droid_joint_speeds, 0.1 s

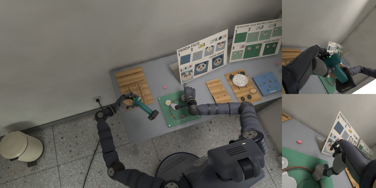R joints 37 43 -71 108 -17 -86 96, 562 -251 69, 42 -23 -88, 78 -41 48, 36, tips 15 11 112, 15 82 114, 6 43 74, -10 40 66, -21 39 60. L joints 55 36 -47 61 142 -72 -9, 589 132 293, -52 -83 -18, -82 55 -15, 35, tips 15 -25 124, 21 -75 126, 4 -75 125, -13 -76 121, -28 -71 109. Torso joints 742. Base. Camera 181 314 1440, 35 -19 -92, -50 -87 -1

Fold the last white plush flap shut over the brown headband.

[-0.01, 0.35, -0.24, 0.33, -0.15, 0.89, -0.10, 0.62, 0.000, 0.000, 0.000, 0.000, 0.000, 0.000, 0.000, 0.000, 0.000, 0.000, 0.000, 0.000, 0.000, 0.000, 0.000, -0.01, 0.00, 0.00, -0.01, 0.00, -0.01, -0.01, 0.79, 0.000, 0.000, 0.000, 0.000, 0.000, 0.000, 0.000, 0.000, 0.000, 0.000, 0.000, 0.000, 0.000, 0.000, 0.000, 0.004, 0.000, 0.000, 0.00]
